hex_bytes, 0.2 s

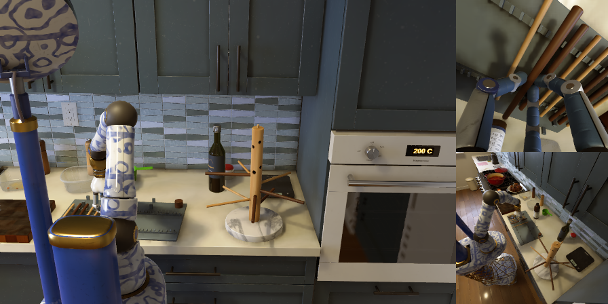R -455 846 1446, 1 100 1, -100 1 5, 10, tips 0 -16 147, 8 7 145, -9 7 145. Base. Camera 906, 1 38 92, 100 -1 0

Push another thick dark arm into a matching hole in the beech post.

8556E664C81780985EFFF800800800800800800800800800800800800
